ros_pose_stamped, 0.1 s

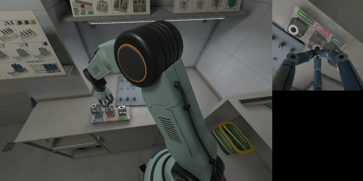R 452 225 1005, -1 0 -100, 18 98 -1, 8, tips 0 -12 146, 11 6 146, -11 6 146. Base. Camera 41 182 1561, 61 -24 -76, -37 -93 0
pose: {position: {x: 0.4515, y: 0.2248, z: 1.0049}, orientation: {x: -0.091, y: -0.996, z: 0.002, w: 0.005}}
gripper: {position: 0.0081}
thumb: {thumb_x: 0.0000, thumb_y: -0.0117, thumb_z: 0.1462}
index: {index_x: 0.0107, index_y: 0.0061, index_z: 0.1462}
middle: {middle_x: -0.0106, middle_y: 0.0062, middle_z: 0.1462}
base: {forward: 0.0000, left: 0.0000, turn_left: 0.000}

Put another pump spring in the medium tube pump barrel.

pose: {position: {x: 0.4513, y: 0.2240, z: 0.9991}, orientation: {x: -0.088, y: -0.996, z: -0.002, w: 0.003}}
gripper: {position: 0.0000}
thumb: {thumb_x: 0.0000, thumb_y: -0.0027, thumb_z: 0.1420}
index: {index_x: -0.0013, index_y: -0.0005, index_z: 0.1394}
middle: {middle_x: 0.0015, middle_y: -0.0003, middle_z: 0.1393}
base: {forward: -0.0001, left: 0.0002, turn_left: 0.000}
